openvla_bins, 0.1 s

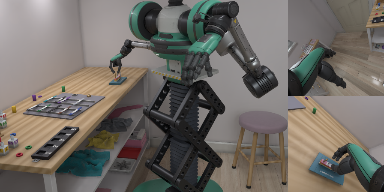R -198 -174 2143, 1 94 33, -97 -8 24, 17, tips 15 31 125, 23 62 126, 6 63 125, -10 41 63, -22 40 55. L 167 -60 945, 4 95 31, 79 -22 58, 96, tips 15 12 123, 21 -106 124, 4 -106 125, -13 -107 122, -28 -104 102. Base. Camera 576, -4 -95 -31

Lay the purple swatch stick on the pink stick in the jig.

120 127 115 128 128 128 45 128 128 128 128 128 128 128 128 128 128 128 129 128 128 128 128 128 128 128 128 128 255 128 128 128 128 128 128 128 128 128 128 128 128 128 128 128 128 128 128
